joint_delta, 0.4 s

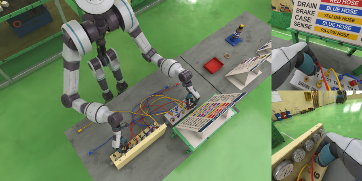R joints 23 30 -19 106 -3 -79 106, 719 -324 97, 55 25 -80, 35 -94 -6, 0, tips 22 47 151, 25 71 153, 9 54 86. L joints 25 18 1 97 24 -66 47, 763 284 100, 28 -54 -79, -85 -53 6, 0, tips 21 -47 152, 25 -70 154, 9 -54 86. Torso joints 563. Base. Camera 1021 -468 1580, -38 30 -88, 62 78 0

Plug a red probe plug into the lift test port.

R495494498481491521504500t501511497i501488496m500500494 L496497498481499521492500t502481493i502519492m500500494 B500500500
